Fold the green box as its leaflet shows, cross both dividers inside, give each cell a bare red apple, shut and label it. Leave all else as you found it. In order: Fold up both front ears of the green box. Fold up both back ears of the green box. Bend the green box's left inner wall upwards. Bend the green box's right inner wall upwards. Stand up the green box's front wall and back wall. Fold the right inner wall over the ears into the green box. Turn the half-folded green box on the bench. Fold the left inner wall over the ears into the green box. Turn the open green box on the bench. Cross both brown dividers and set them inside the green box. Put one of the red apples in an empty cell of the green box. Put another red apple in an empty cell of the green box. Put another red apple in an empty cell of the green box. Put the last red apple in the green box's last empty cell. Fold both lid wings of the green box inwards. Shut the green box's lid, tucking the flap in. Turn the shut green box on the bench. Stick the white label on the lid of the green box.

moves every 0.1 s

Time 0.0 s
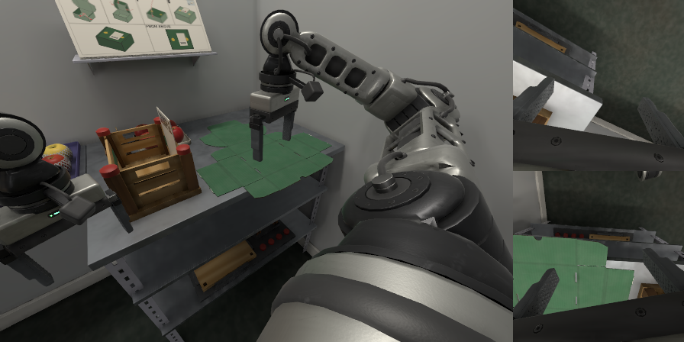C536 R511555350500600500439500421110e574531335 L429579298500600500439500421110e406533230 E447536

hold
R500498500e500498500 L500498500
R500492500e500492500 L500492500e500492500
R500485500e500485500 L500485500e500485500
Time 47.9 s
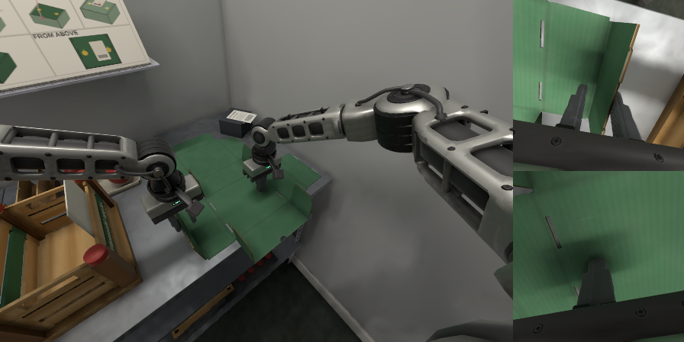C544 R504624353495600497421494438000e559538317 L456611314499600500422499438030e401525280 E489545

hold
hold
hold
hold
R499501497
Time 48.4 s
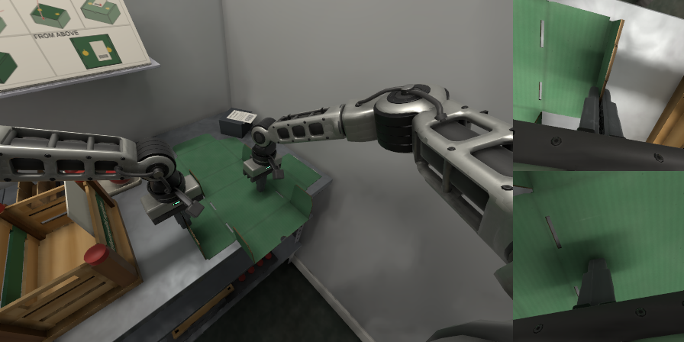C544 R504624353495600497421494438000e559538317 L456611314499600500422500438002e401525280 E489545

R498497497 L500500500
R495496495 L496500497
R491495493 L491500493
R486498489 L486501488
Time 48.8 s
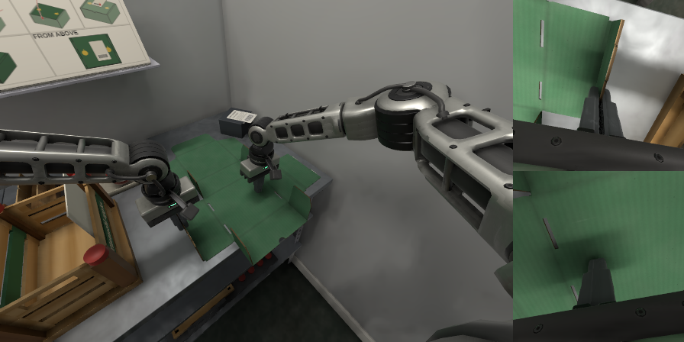C544 R501622351494600496422493438000e559537317 L454611312501600501421501438002e398525278 E489545

R483500487e489496501 L483501486
R483501486 L482501486
R484502487 L483501487
R488504490 L487501489
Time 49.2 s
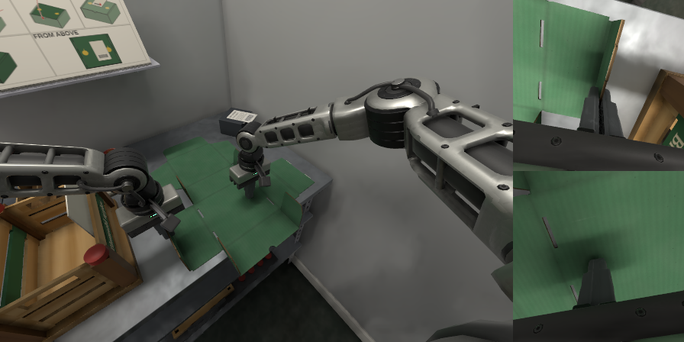C544 R494623345494600496422493438000e555536317 L447611306501600501421501438003e392525272 E489545

R492506493 L492500493
R496506497 L496500497
R499505499 L499499499
L501490501
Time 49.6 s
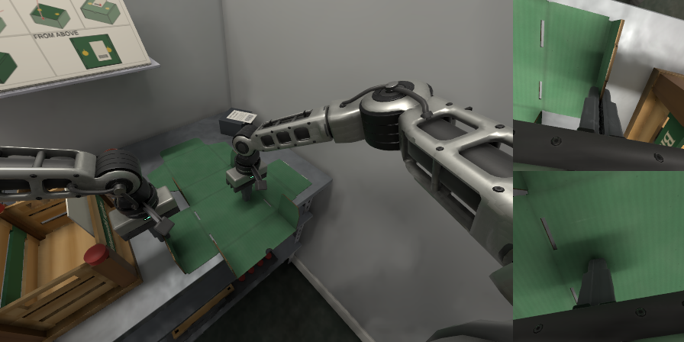C544 R493624344494600496422493438000e553537317 L446610305500600501422501438002e390524270 E489545

L504479503e504486502
L510469508
L516466512
L522468518
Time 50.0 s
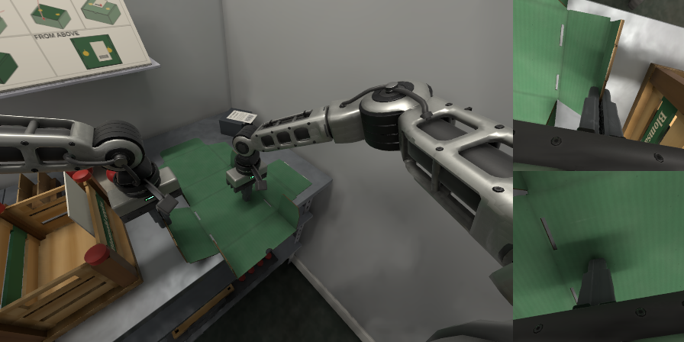C544 R493624344494600496422493438000e553537317 L450597309499600499422499438002e393518272 E489545

L526474521
L527482523
L524490520502500498533
L513495511
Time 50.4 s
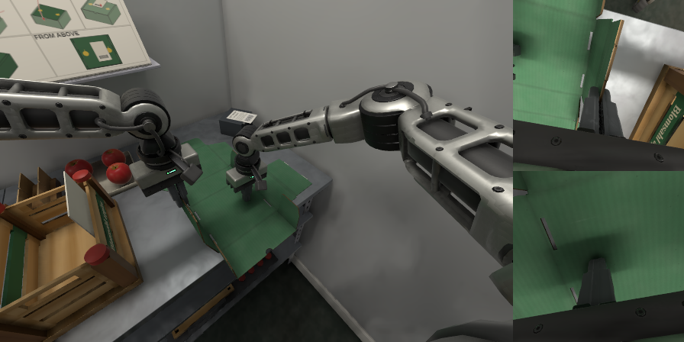C544 R493624344494600496422493438000e553537317 L460590316500600499422499438017e401515279 E489545

L502494502501500499538
L497483499
L498475500
L500482501
